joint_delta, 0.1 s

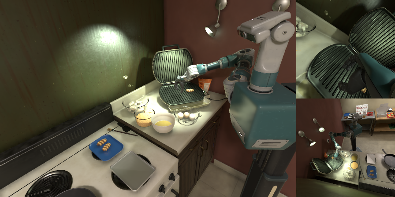R joints 71 122 -85 125 47 -60 78, 293 -573 151, 5 -11 -99, 53 -84 12, 40, tips 15 19 124, 24 74 126, 6 75 125, -10 40 66, -22 40 59. Torso joints 768. Base. Camera 394 557 714, 11 -87 -49, -99 -9 -7

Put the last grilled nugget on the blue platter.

R496563473467508560477501t500500500i500500500m500500500r500500500l500500500 B500500500
